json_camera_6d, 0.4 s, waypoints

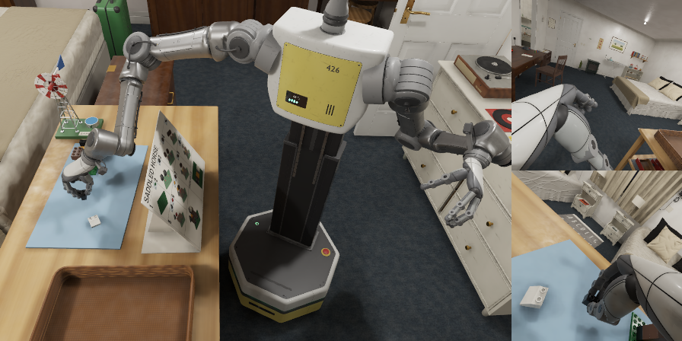R -600 77 1255, -7 69 72, -97 13 -22, 10, tips 16 37 134, 25 63 135, 7 63 135, -11 43 67. L 475 80 949, -82 52 25, -20 -67 71, 104, tips 9 10 133, 25 -112 135, 6 -113 135, -11 -113 131. Camera 1066, 7 -69 -72
{"right": {"position": [-0.600, 0.077, 1.255], "rotation": [0.251, 0.713, -0.655, -0.965, 0.134, -0.224], "gripper": 0.010, "thumb": [0.016, 0.037, 0.134], "index": [0.025, 0.063, 0.135], "middle": [0.007, 0.063, 0.135], "ring": [-0.011, 0.043, 0.067]}, "left": {"position": [0.475, 0.080, 0.949], "rotation": [-0.536, -0.531, -0.656, -0.204, -0.672, 0.711], "gripper": 0.104, "thumb": [0.009, 0.010, 0.133], "index": [0.025, -0.112, 0.135], "middle": [0.006, -0.113, 0.135], "ring": [-0.011, -0.113, 0.131]}}

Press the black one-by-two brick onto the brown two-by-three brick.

{"right": {"position": [-0.617, -0.001, 1.261], "rotation": [0.668, 0.566, -0.483, -0.741, 0.445, -0.503], "gripper": 0.000, "thumb": [0.018, 0.060, 0.125], "index": [0.023, 0.051, 0.131], "middle": [0.006, 0.052, 0.130], "ring": [-0.011, 0.044, 0.062]}, "left": {"position": [0.475, 0.078, 0.950], "rotation": [-0.536, -0.532, -0.656, -0.206, -0.671, 0.712], "gripper": 0.104, "thumb": [0.009, 0.010, 0.133], "index": [0.025, -0.112, 0.135], "middle": [0.006, -0.113, 0.135], "ring": [-0.011, -0.113, 0.131]}}
